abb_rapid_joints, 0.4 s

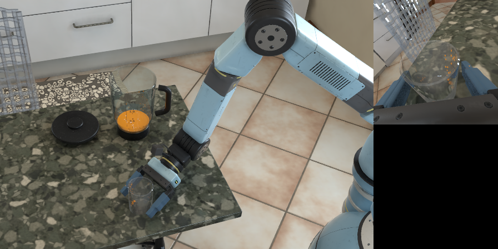R joints -70 50 -3 115 124 58 15, 293 699 776, -40 81 -42, 90 44 0, 94. Camera -641 964 1971, 68 -28 -68, -34 -94 6
MoveAbsJ [-69.5,49.9,-3.3,115.4,124.4,57.9,15.0], vmax, fine, tool0;
g_MoveTo 93.9;

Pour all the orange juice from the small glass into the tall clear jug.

MoveAbsJ [-66.4,42.1,-3.9,121.3,119.3,58.0,17.5], vmax, fine, tool0;
